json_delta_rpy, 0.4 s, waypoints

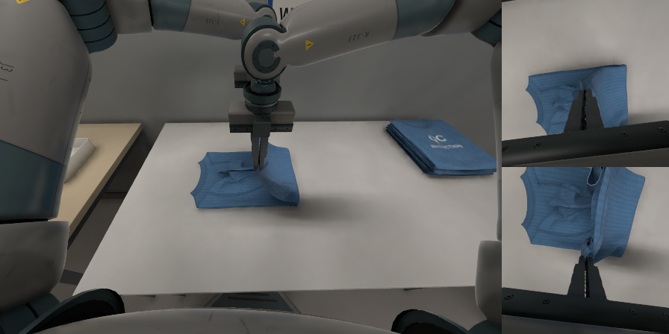R 440 3 203, -1 0 -100, 8 -100 0, 3. L 650 17 204, 0 0 -100, 8 -100 0, 4. Base. Head 3 49. Camera 134 9 537, 66 3 -75, 5 -100 0

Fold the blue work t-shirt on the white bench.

{"right": {"position": {"x": 0.2, "y": -3.0, "z": -0.1}, "rotation": {"roll": 0.2, "pitch": 0.0, "yaw": 0.0}, "grip": 0.04}, "left": {"position": {"x": 0.1, "y": -3.0, "z": -0.1}, "rotation": {"roll": 0.2, "pitch": 0.0, "yaw": 0.0}}, "base": {"forward": -1.5, "left": 15.9, "turn_left": 0.0}, "head": {"pan": -0.2, "tilt": 0.0}}
